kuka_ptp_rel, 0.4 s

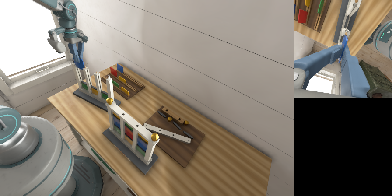R joints -19 14 110 1 57 -78, 472 156 1026, -2 0 -100, -99 -13 2, 3. Torso joints 144. Base. Camera 91 -517 1500, 60 32 -73, 56 -82 11

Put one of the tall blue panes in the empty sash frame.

PTP_REL {A1 0.06, A2 5.75, A3 4.19, A4 0.04, A5 -9.75, A6 -0.15}
GRIP(0.3)
